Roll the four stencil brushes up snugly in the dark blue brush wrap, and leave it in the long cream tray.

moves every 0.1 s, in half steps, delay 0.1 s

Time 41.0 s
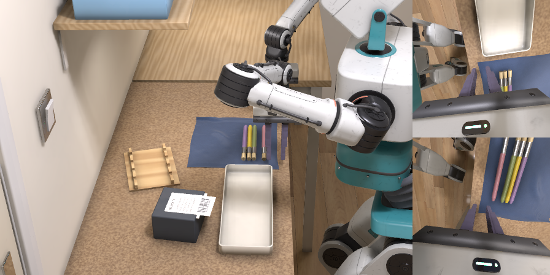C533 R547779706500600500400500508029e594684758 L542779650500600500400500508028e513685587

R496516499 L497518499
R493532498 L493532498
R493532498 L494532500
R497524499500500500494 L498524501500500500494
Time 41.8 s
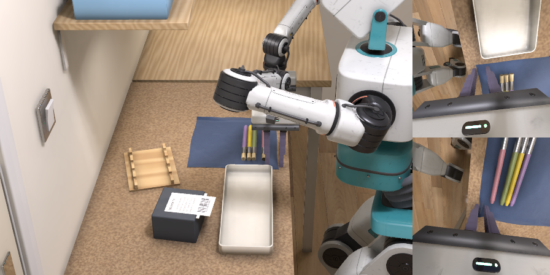C533 R545785705499600500400499508003e591687757 L540785650499600500400499508018e511689588

R500506500 L500508500501500497491
L500508500501500497491
L500508500499500498491
hold
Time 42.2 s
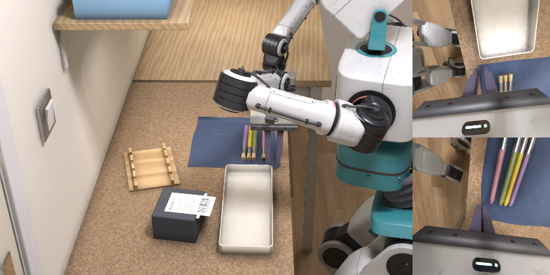C533 R545785705500600500400500509003e591687757 L540785650499600500400499508015e511689587

L504508499499500498495
hold
hold
hold
R496488501 L497488499
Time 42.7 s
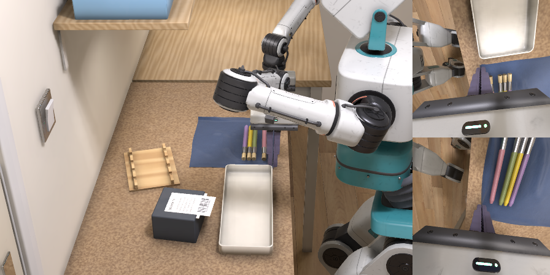C533 R545785705500600500400500509003e591687757 L540785650499600500400499508003e511689588

R490468502 L491470499e505482483
R485456501 L485456501e508474480
R484454502 L484452502e506480481
R477454502 L477454502e506482481
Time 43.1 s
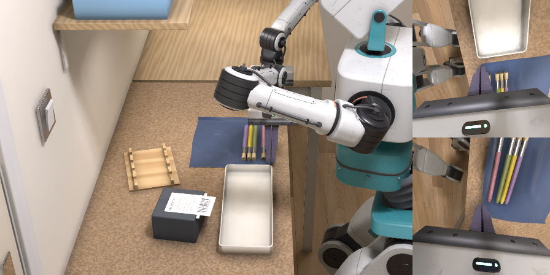C533 R543778706500600500400500508003e592684756 L538778650500600500400500508003e513685584

R471456502 L471458502e506482481
R465462502 L465462502
R459470504 L459470504500500500500
R451490505 L453488504
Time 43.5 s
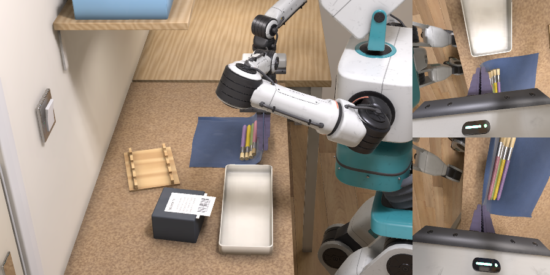C533 R536769706500600500400500508003e590682754 L531769651500600500400500508003e514683580

R444508505e465504479 L444508505
R444524505 L444524503
R451534505 L450534503
R463542503 L463542503
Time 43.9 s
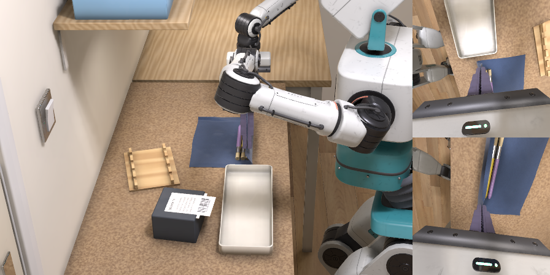C533 R524771707501600500400501508003e581685749 L519771652500600500400500508003e512687579

R472544504 L472544504
R478544504 L479544501e494520506
R484538502500500500512 L484538502500500500511e496514506
R491520499 L490520502
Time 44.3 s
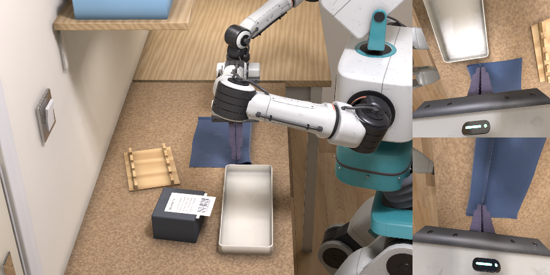C533 R518780708500600500400500508003e577689748 L514780652500600500400500508003e510691581

hold
R500496500 L500496500
R500492500 L500492500
R498474501 L498474501
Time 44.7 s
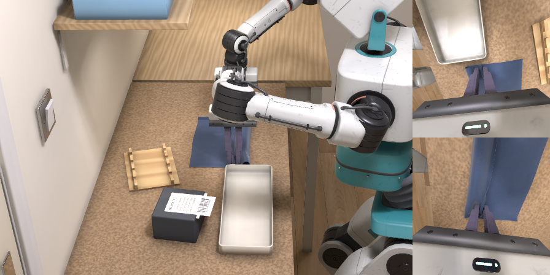C533 R517782708500600500400500508015e576690747 L512782653500600500400500508014e510692581

R492456501500500500514 L494456500501500502514
R469452503 L471452502
R444462505 L444462505
R412480508500500500500 L411480507499500498500e499506509
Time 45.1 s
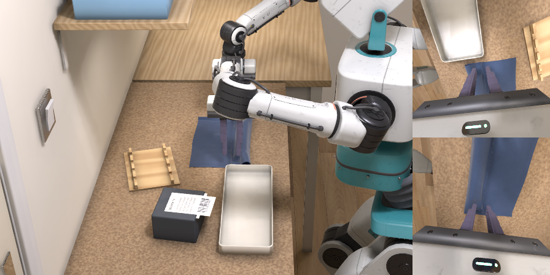C533 R514774708500600500400500508029e576688746 L510774653499600500400499508028e511689580

R393498509 L390498508e495516523
R403522507 L399522509
R425540506 L425540506
R455538504 L457538505
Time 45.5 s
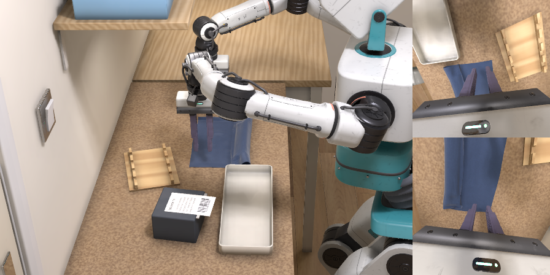C533 R492775710501600499400501509029e561697731 L487775655501600500400501508028e510695585

R477524502 L480524503
R492510501 L492510501
R498504501
hold
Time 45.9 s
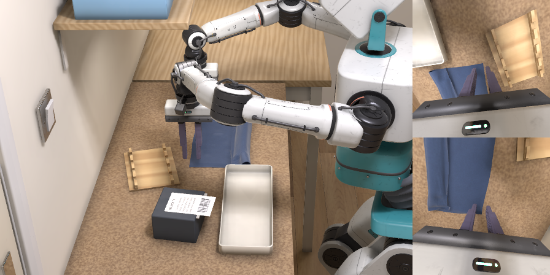C533 R488779710501600500400501508029e559700728 L483779655500600500400500508028e509697587

hold
R506516500 L504516501
R513530500 L508530499
R509534501 L506532500
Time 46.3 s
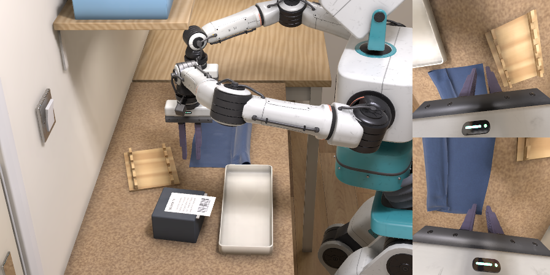C533 R488780710500600500400500508029e560700729 L483780655500600500400500508028e509698586

R503526501500500500494 L503524501500500500494
R502514499 L503514501
R504506499500500500490 L504506499500500500473
R506506500500500500490 L506506500
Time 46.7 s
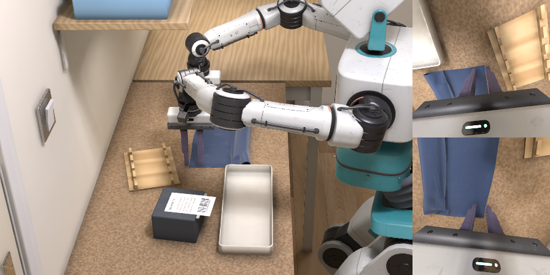C533 R489785710500600500400500509028e560702730 L484785655500600500400500508024e509700586

R504506501500500500490
R502506499500500500491
R498506501500500500494
hold
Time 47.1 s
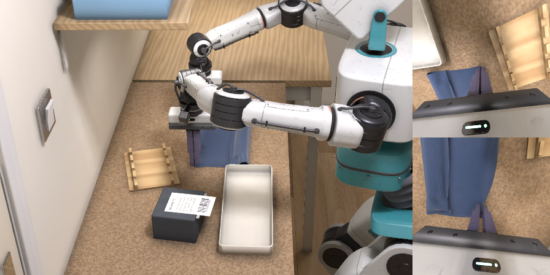C533 R490785710500600500400500508003e560701731 L485785655500600500400500508003e509700586

hold
hold
hold
R504484501e506480504 L508484499e504484494
R511462500 L516462498e505472490
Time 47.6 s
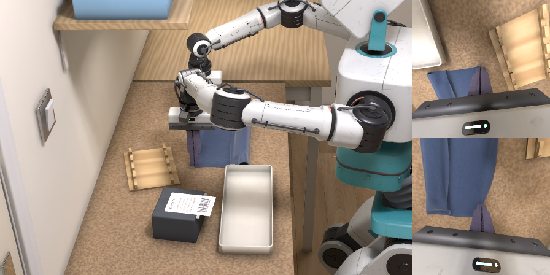C533 R491785710500600500400500508003e561700731 L485785655500600500400500508002e509699586

R515444499 L520444497e508462487
R520440497 L525440498
R533438497 L535438496
R545438496 L547438496
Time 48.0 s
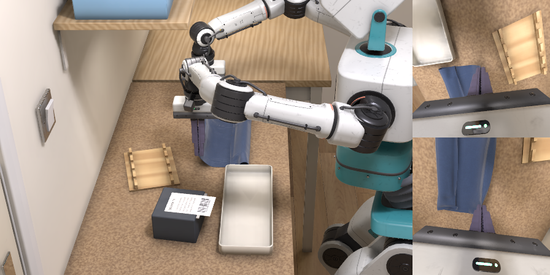C533 R494775710500600500400500508003e564694733 L489774655500600500400500508002e510693584

R562442495 L562442495
R573452495 L573452495
R581470494 L583470494e514466484
R586488492 L588490492
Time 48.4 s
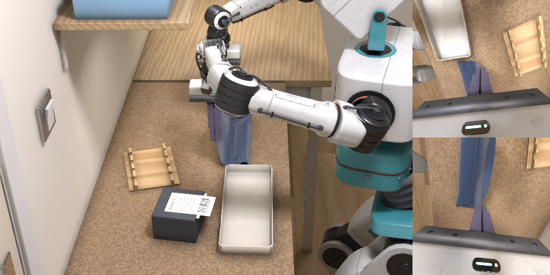C533 R506762709500600500400500508003e574684741 L502762654499600500400499508002e512686580

R586508492e554482538 L586508492
R583522494 L581522494
R576536494 L575534494
R566544495 L566544495
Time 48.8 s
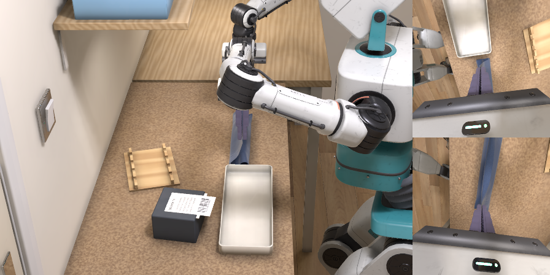C533 R527764707499600500400499508003e587681752 L523764652499600500400499508002e514682579

R554548496 L552548496e497506516
R541548496 L541548496e497506516
R535548496 L533546497
R529544498 L529544498
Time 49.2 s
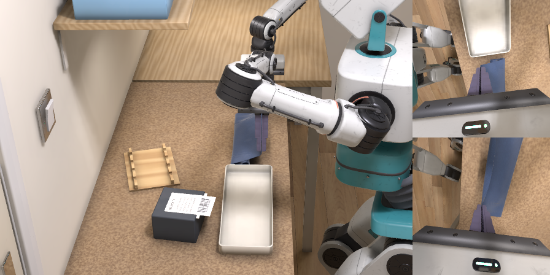C533 R538774706500600500400500508003e591684755 L534774651500600500400500508002e513684583

R523540498 L523540498
R516532498500500500511e499506503 L516532498502500499512
R506516500 L506516500
L502504499
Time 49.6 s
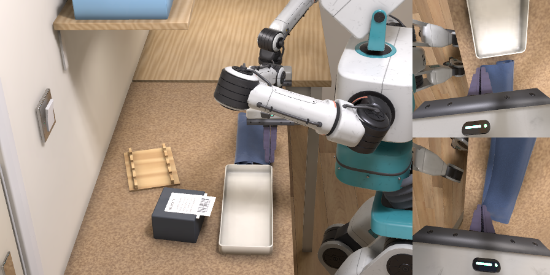C533 R543782706500600500400500508003e591686756 L538782650500600500400500508002e512687585

R500498500 L500498500
R500492500498500501500 L500492500
R500472500494500500500 L500472500504500501500
R496454499487500500540 L496454499511500500540
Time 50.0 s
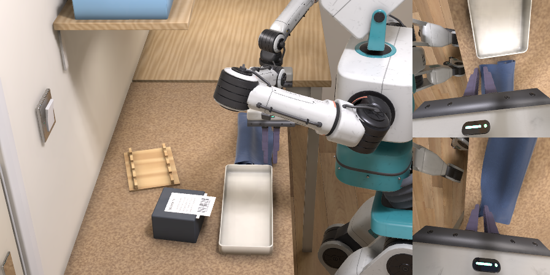C533 R543781706500600499400500508014e592686757 L538781650500600501400500508014e512686584

R477452502480500503540 L477454500523500498540
R453464506469500503531 L454464502531502497531
R429488509462500501500 L429486504539500497500e508536387
R419506510461500503500 L419506506539500497500e511552388
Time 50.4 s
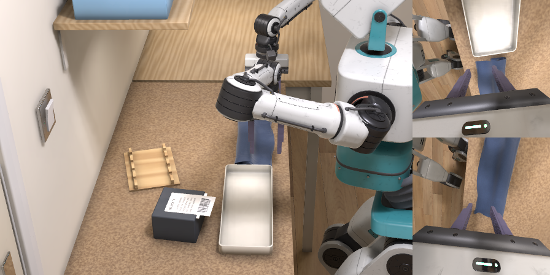C533 R538772706498599484400500508054e597688761 L533772651501599516400499509066e513686570

R439510507472500504500 L437510501528500496500e510546428
R468506505486500503500 L466506500515500499500
R488502502494500502500
hold
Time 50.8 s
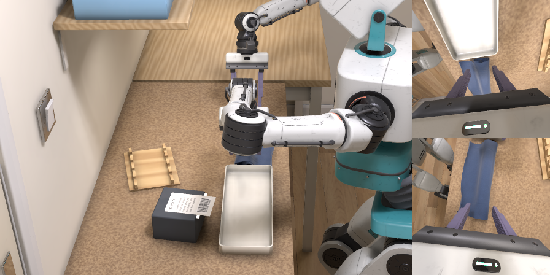C533 R525773708497593463400500508066e595696762 L520773651504593537400500509066e515695553

L500500500
hold
R502504499 L500504500
R504520501 L503520501
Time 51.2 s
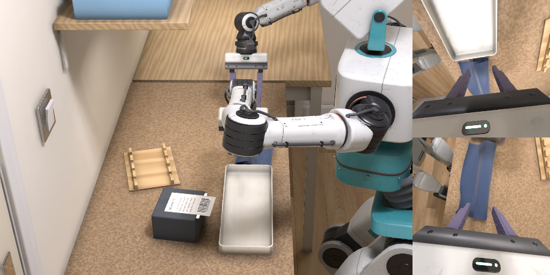C533 R524773708497593462400500508066e595697762 L520774651503593537400500509066e515695552

R506538500 L507536502
R504544499 L504544501
R500540500500500500460 L502540499500498500460
R500526500500500500460e492502496 L499524498500498500460
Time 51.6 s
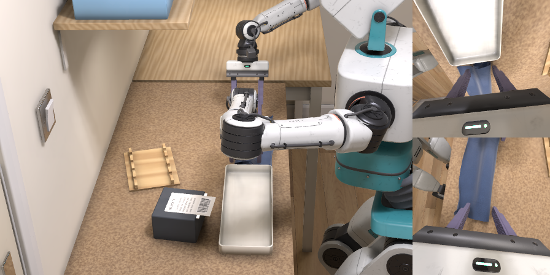C533 R525781708497593462400500508066e594699762 L521781651503593537400500508066e514698554

R500510500500500500460e497494497 L500508500500500500460
R500502500e497500499 L500504500500500500490
R500502500500500500460 L500504500500500500490
R500502500500500500490 L500502500500500500490
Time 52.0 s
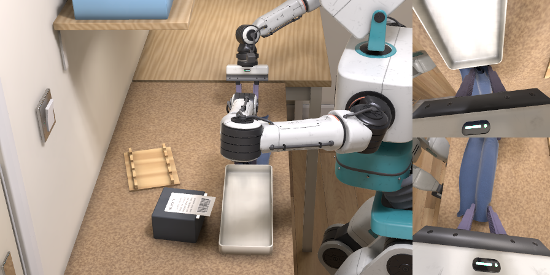C533 R525784708497593462400500508026e593700762 L521784651503593537400500508042e513700554

R500500500502500499491 L500500500500500500490
R500500500502500499491 L500500500500500500490
R500500500500500500490 L500500500500500500490
R500500500500500500490 L500500500500500500490
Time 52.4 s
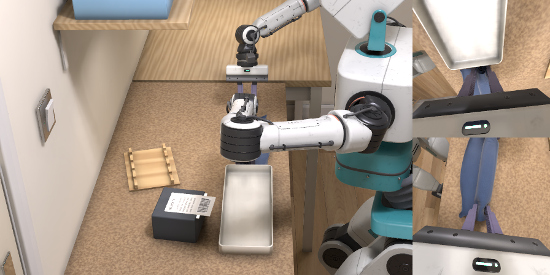C533 R525784708497593463400500508009e593700762 L521784651503593537400500508032e513700554

R501500502500500500495 L500500500500500500490
hold
R500500500500500500493 L500500500500500500490
R500500500500500500493 L500500500500500500490
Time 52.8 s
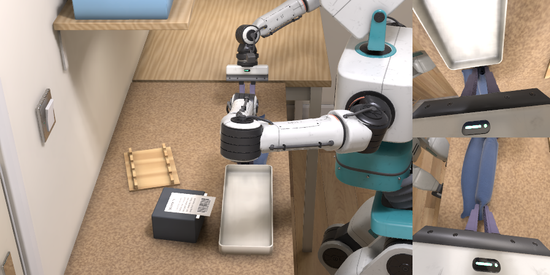C533 R525784708497593463400500508014e593700762 L521784651503593537400500508013e513700554

R500502500500500500495 L500500500500500500494
L500500500500500500494
L500500500500500500494
hold
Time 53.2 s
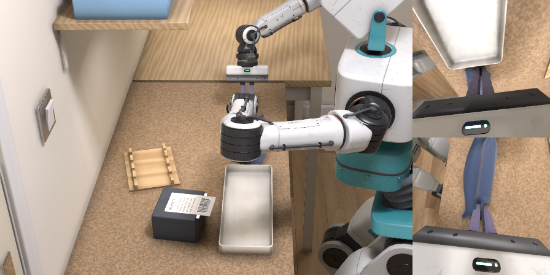C533 R525784708497593463400500508008e593700762 L521783651503593538400500508007e513700554

L499502498
R501500502
hold
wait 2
R501484502 L499484498
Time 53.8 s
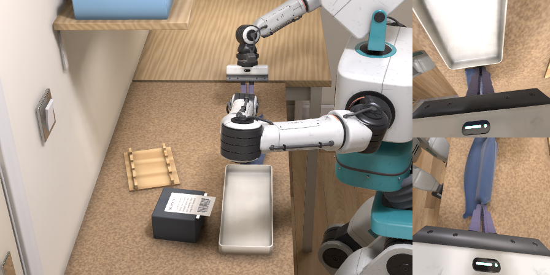C533 R525784708497593462400500508006e593700762 L521783651503593538400500508007e513700554

R500464500 L499464498
R500450500 L500452500e508472497
R498446501 L498448501
R496436499 L496436501
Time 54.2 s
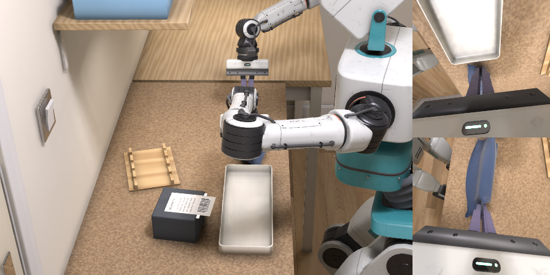C533 R525775708497593463400500508006e595696762 L521776651503593538400500508006e515695553

R492426495 L494424494
R489430470501500502500 L491430469501500502500
R487444441501500504500e479464478 L487446441499500504500
R486468409501500504500e466466470 L485468410499500504500
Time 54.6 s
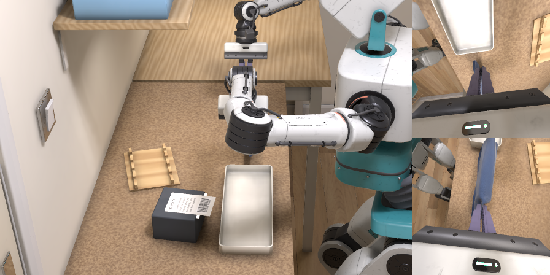C533 R523761703496593463400499509006e593690759 L519761647502593538400499508006e520692544

R485488388500500506500e455474463 L486488390500500506500
R485498382499500509500e448478455 L487500381500500506500
R485500382499500509500e448476449 L485500382498500507500
R485498380498500507500 L485500382498500507500
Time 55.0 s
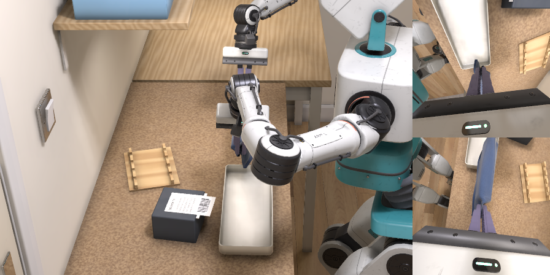C533 R520758679492593464401494508006e582684749 L516758623497592539401494508006e537701521

R485498380499500509500 L485498382498500507500
R483498381501500508500 L485498380498500507500
R485498380501500508500 L485500380500500506500
R483500381499500509500e454480413 L483500383500500506500
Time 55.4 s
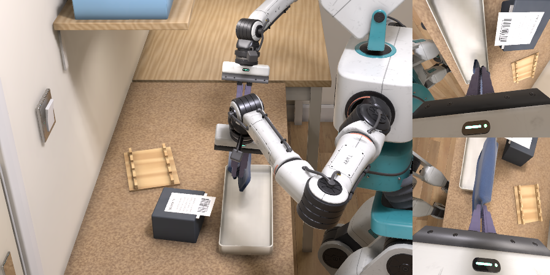C533 R517757653487593464401489508006e569679733 L512757597492592539401488508006e559715508

R483506387499500509500e459484410 L485504386498500507500e577554483
R482522409498500507500e466498423 L482522409e559546492
R481538435498500507500 L481540435498500505500
R485536463 L485534463
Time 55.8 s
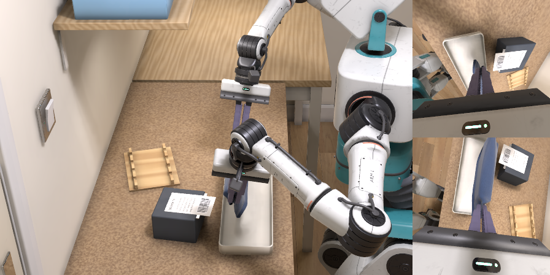C533 R513761631482592464402484508006e562679716 L509761575488591540402484508006e574725505

R489522483 L491520482
L495508493498498501490
L499502498
hold
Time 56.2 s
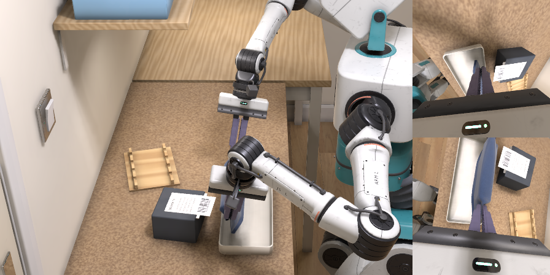C533 R511765627481591464402483508006e560680713 L507765571487591539402483508006e575725505

hold
R500500500
hold
hold
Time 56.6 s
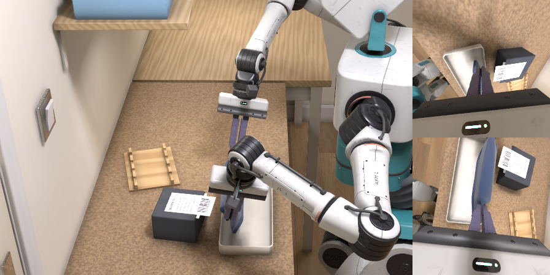C533 R511765627481591464402483508006e560680713 L507765571487591539402483508005e575725505

hold
R500520500 L499520498
R501538497 L501538497
R509542497 L509540497
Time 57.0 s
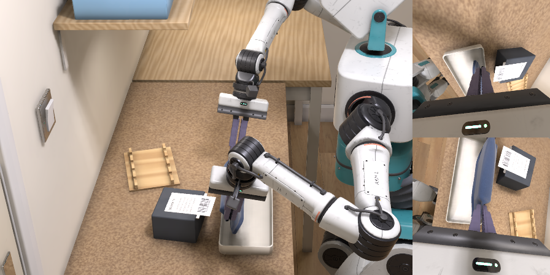C533 R511766627481591464402483508006e560681713 L507766571487591539402483508005e576725505

R520534497 L520534497
R526530497 L526532497
R527528499 L526528497e531520504
R525526499 L525526499e530516502
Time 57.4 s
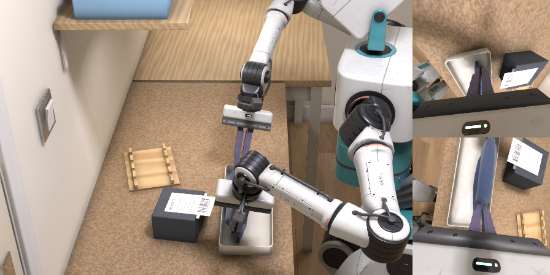C533 R515775626481591464402483508006e559682712 L511775570487591539402483508005e582727505

R525524498 L523522500e530512502
R525520498 L525518498
R525514498 L525514498
R525510498 L525510499
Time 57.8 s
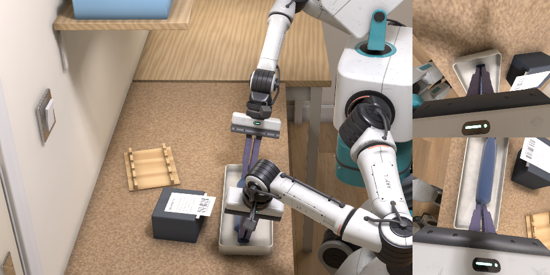C533 R520780626481591464402483508006e559681710 L516780570487591539402483508005e588730505

R523504498 L523506498
R513502500 L514502497
hold
hold
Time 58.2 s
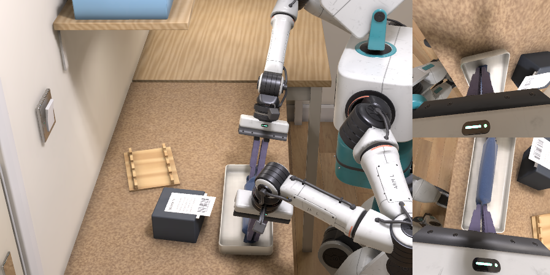C533 R525781625481591464402483508006e559679709 L521781570487591539402482507005e593732506

hold
hold
R500498500500500500514 L500500500500500500514
L500498500
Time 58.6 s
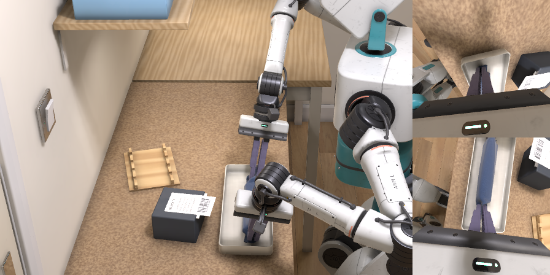C533 R525781625481591464402483508006e559679709 L521781570487591539402483508005e593731506

R500496500
R501494502 L499494498
R503480508 L502480493
R507466512 L504466488
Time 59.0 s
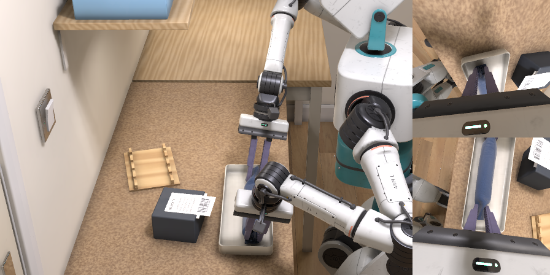C533 R525780626481591464402483508020e560678710 L521780569487591539402483508019e593731506

R509458514 L507460485e505510502
R512458517500500500540 L510458481500500500540
R522450520501500497540 L518450474499500498540
R535442526501500496530 L529442468499500496530
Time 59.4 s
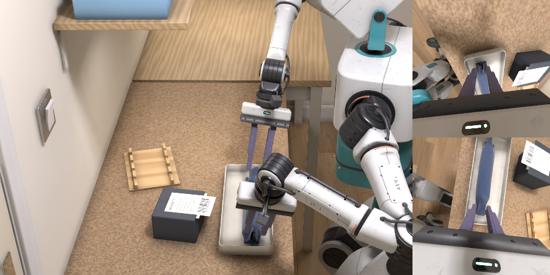C533 R527772629481591464402482508041e563675715 L522772566487591539402483507040e595733506

R550428533501500496500e547462549 L543430461501500496500e522490501
R558422537500500494500e555462552 L552422456500502494500e535464498
R551434530e547476547 L548434462500502494500e535454496
R538454523501500496500e533488533 L534454475e525462499
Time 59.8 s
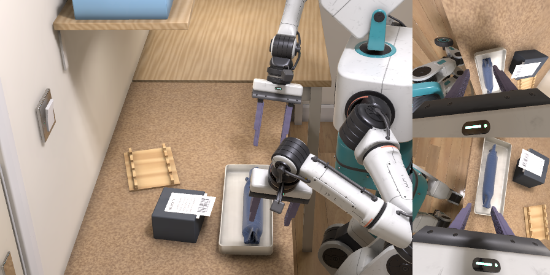C533 R538755636484592464401486508070e576666727 L532755556490592538401486508070e602727506

R519478510e516496515 L517478488e513480500
R505494502e504500505 L504494494499500498500
Re498500501 L499500498
hold
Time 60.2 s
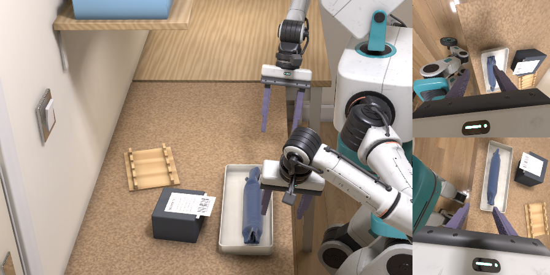C533 R542751639485592464401487508071e578665730 L536751554491592538401487508070e604725506

hold
hold
hold
hold
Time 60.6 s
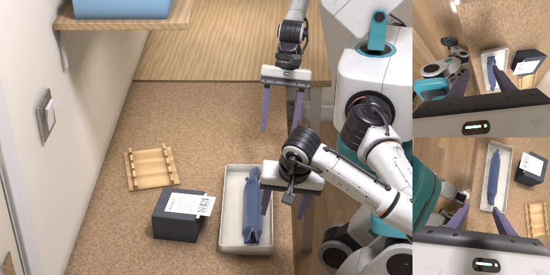C533 R542751638485592464401488508071e578665729 L536751554491592538401487508070e604724506

hold
hold
hold
hold
